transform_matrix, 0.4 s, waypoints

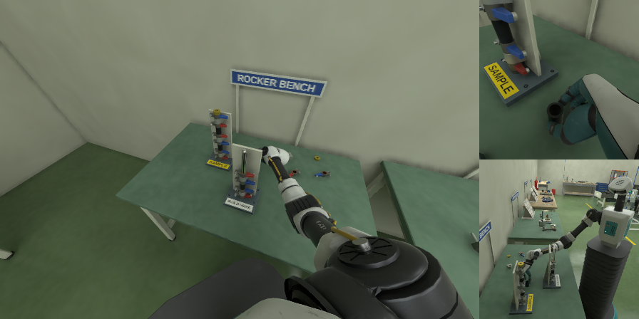R 607 -357 25, 15 55 -82, 97 -26 0, 11, tips 15 28 124, 16 64 126, 7 44 67, -10 40 59, -21 40 54. Base. Head -26 44. Camera 85 -41 702, 62 -32 -72, -44 -90 2
matrix: 0.213 0.966 0.147 0.607 0.791 -0.258 0.555 -0.357 0.574 -0.002 -0.819 0.025; gripper: 0.011; thumb: 0.015 0.028 0.124; index: 0.016 0.064 0.126; middle: 0.007 0.044 0.067; ring: -0.010 0.040 0.059; little: -0.021 0.040 0.054
base: 0.000 0.000 0.000
head: -0.459 0.762

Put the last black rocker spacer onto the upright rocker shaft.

matrix: 0.213 0.966 0.147 0.607 0.791 -0.258 0.555 -0.357 0.574 -0.002 -0.819 0.050; gripper: 0.000; thumb: 0.018 0.050 0.117; index: 0.019 0.043 0.118; middle: 0.007 0.044 0.064; ring: -0.010 0.041 0.057; little: -0.021 0.041 0.052
head: -0.457 0.762
